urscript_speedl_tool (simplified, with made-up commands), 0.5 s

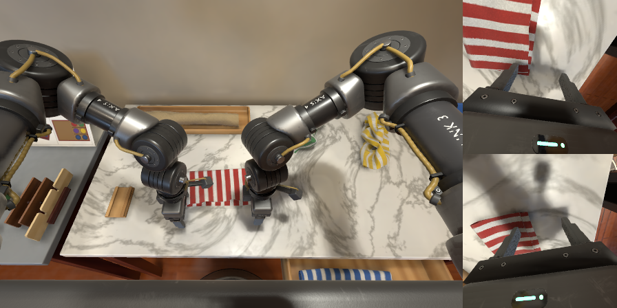R 74 602 239, 0 100 2, 1 2 -100, 83. L -143 603 231, 0 100 1, 1 1 -100, 83. Base. Head 0 54. Camera 1460, 0 81 58, 100 0 0

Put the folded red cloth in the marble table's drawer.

right: speedl(in_tool([0.008, -0.071, 0.002, 0.07, 0.00, -0.08]), a=5)
right: rq_move(84)
left: speedl(in_tool([0.005, -0.067, 0.002, 0.07, 0.00, -0.07]), a=5)
left: rq_move(86)
set_base([0.000, 0.000, 0.000])
set_head([0.00, 0.00])
